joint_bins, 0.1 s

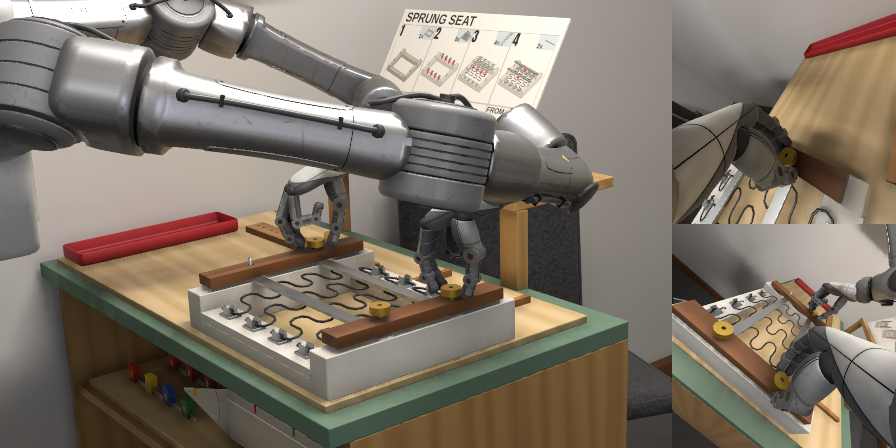R joints 62 51 -72 66 -58 66 96, 649 -187 109, 0 0 -100, -13 99 0, 34, tips 14 25 134, 25 75 135, 7 76 135, -11 43 71. L joints 93 20 -125 43 -51 97 -9, 650 134 109, 0 0 -100, 80 -60 0, 33, tips 15 -26 134, 26 -75 136, 7 -76 135, -11 -43 71. Torso joints 754. Base. Camera -288 -1266 592, 55 79 -26, 81 -58 -5

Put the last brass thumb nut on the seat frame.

129 129 128 129 128 128 129 83 128 128 128 128 128 128 128 128 128 128 128 128 129 129 128 129 128 128 128 81 128 128 128 128 128 128 128 128 128 128 128 128 128 128 128 128
